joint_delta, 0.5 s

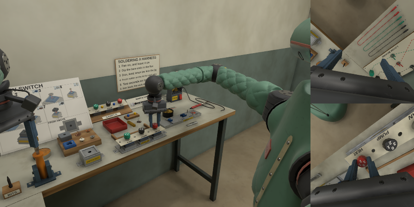R joints 95 64 -90 126 94 -92 119, 613 -288 69, 0 0 -100, 83 55 0, 27. L joints 118 53 -101 101 108 -98 48, 753 312 262, 0 0 -100, 0 100 0, 110. Torso joints 508. Base. Camera 324 563 535, 30 -88 -37, -95 -31 -1

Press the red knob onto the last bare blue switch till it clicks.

R490500496500489508500473 L499499500498500500499500 B500500500
